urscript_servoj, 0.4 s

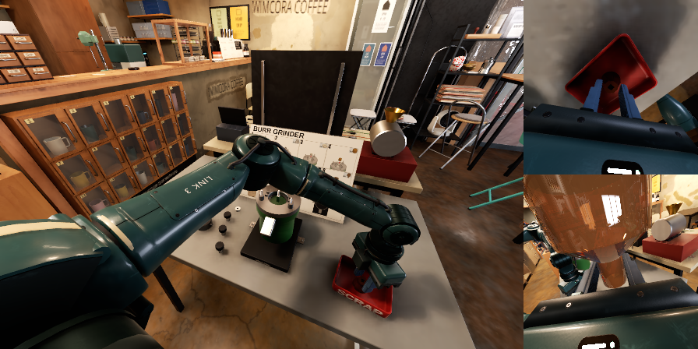R joints 89 69 -105 78 13 59 72, 553 -301 276, 41 91 1, 91 -41 0, 42. L joints 90 -2 -112 76 96 -68 20, 442 -71 37, -1 -1 -100, -83 -56 1, 31. Torso joints 345. Base. Head 29 35. Camera 107 42 530, 72 39 -57, 48 -88 0
servoj([1.5502, 1.2080, -1.8250, 1.3553, 0.2315, 1.0340, 1.2493]) # right
rq_move(158) # right
servoj([1.5706, -0.0370, -1.9551, 1.3185, 1.6837, -1.1926, 0.3572]) # left
rq_move(184) # left
set_torso([0.345])
set_base([0.000, 0.000, 0.0000])
set_head([0.5008, 0.6059])

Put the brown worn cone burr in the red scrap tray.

servoj([1.5502, 1.2085, -1.8244, 1.3564, 0.2323, 1.0338, 1.2489]) # right
rq_move(181) # right
servoj([1.5717, -0.0361, -1.9542, 1.3201, 1.6842, -1.1937, 0.3566]) # left
rq_move(173) # left
set_head([0.4993, 0.6048])
